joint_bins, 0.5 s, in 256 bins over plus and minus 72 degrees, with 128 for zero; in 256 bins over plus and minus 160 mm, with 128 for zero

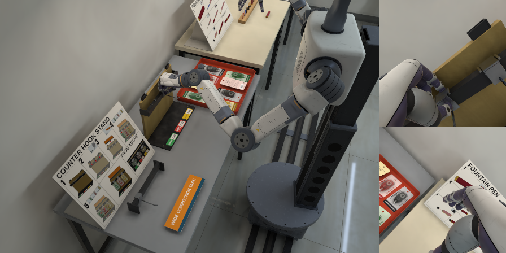R joints -17 57 62 121 75 -102 1, 346 -519 358, 0 0 -100, 100 0 0, 96, tips 15 -12 123, 21 106 124, 4 106 125, -13 107 122, -28 104 102. L joints 41 14 -41 91 4 -61 33, 689 45 212, 41 -6 -91, -89 21 -42, 5, tips 14 -33 123, 16 -62 125, 7 -45 63, -10 -43 56, -22 -42 51. Torso joints 736. Base. Camera 343 1162 1182, 14 -68 -72, -98 -19 0

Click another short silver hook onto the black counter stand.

128 128 129 128 128 128 128 255 128 128 128 128 128 128 128 128 128 128 128 128 128 128 128 129 128 129 130 129 125 127 0 127 134 132 127 122 133 128 128 127 128 128 128 128 128 128 128 128 128 128
